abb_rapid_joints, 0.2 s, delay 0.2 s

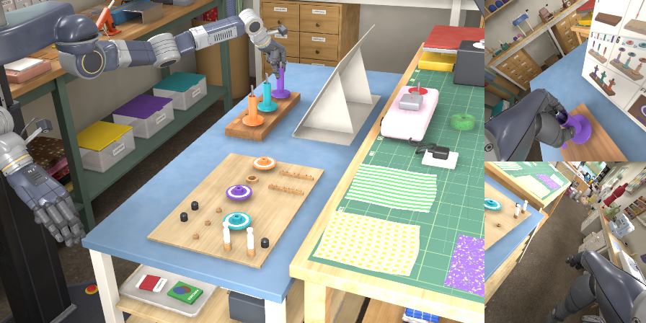R joints 43 49 -34 118 35 -115 18, 458 -257 172, 0 0 -100, 100 0 0, 96, tips 15 -12 123, 21 106 124, 4 106 125, -13 107 122, -28 104 102. L joints 77 81 -56 31 40 -66 43, 375 829 119, 15 -4 -99, -1 -100 4, 9, tips 17 -29 124, 15 -62 125, 7 -45 63, -10 -43 56, -22 -42 51. Torso joints 528. Base. Camera 1282 -827 808, -48 73 -48, 85 53 -5
T_ROB_R: MoveAbsJ [43.1,48.6,-34.4,118.0,34.5,-115.0,17.8], vmax, fine, tool0;
T_ROB_R: g_MoveTo 96.0;
T_ROB_R: Set_thumb [15.0,-11.9,123.1];
T_ROB_R: Set_index [21.1,105.6,124.2];
T_ROB_R: Set_middle [4.0,106.2,125.3];
T_ROB_R: Set_ring [-12.5,106.7,121.6];
T_ROB_R: Set_little [-28.2,104.4,102.2];
T_ROB_L: MoveAbsJ [77.2,81.1,-55.7,30.9,39.7,-66.3,42.8], vmax, fine, tool0;
T_ROB_L: g_MoveTo 9.4;
T_ROB_L: Set_thumb [17.2,-28.8,124.3];
T_ROB_L: Set_index [15.4,-61.6,124.9];
T_ROB_L: Set_middle [6.8,-44.8,62.5];
T_ROB_L: Set_ring [-10.4,-43.0,56.1];
T_ROB_L: Set_little [-22.0,-41.6,51.1];
Set_torso [527.8];
Set_base [0.0,0.0,0.0];

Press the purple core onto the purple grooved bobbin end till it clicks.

T_ROB_R: MoveAbsJ [43.2,48.6,-34.4,118.1,34.6,-115.1,17.8], vmax, fine, tool0;
T_ROB_L: MoveAbsJ [77.5,81.6,-55.4,31.4,39.8,-67.4,42.6], vmax, fine, tool0;
T_ROB_L: g_MoveTo 0.0;
T_ROB_L: Set_thumb [19.5,-53.0,115.6];
T_ROB_L: Set_index [19.3,-39.9,116.4];
T_ROB_L: Set_middle [6.8,-44.4,62.9];
T_ROB_L: Set_ring [-10.8,-42.6,55.6];
T_ROB_L: Set_little [-21.4,-40.9,51.3];
Set_base [0.0,-0.1,0.0];
